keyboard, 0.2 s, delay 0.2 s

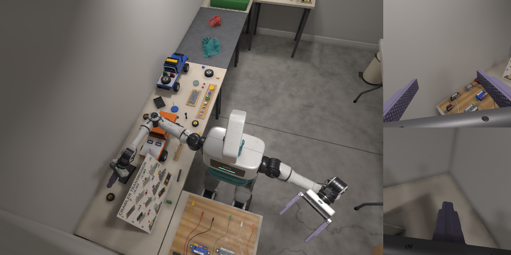R -608 1410 513, -57 66 -49, -65 0 76, 0. L 368 1134 211, -76 30 -57, -60 -1 80, 128. Base. Camera 2441, -6 84 55, 100 7 0

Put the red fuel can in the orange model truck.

R> a26 f27 w38 e11 z69
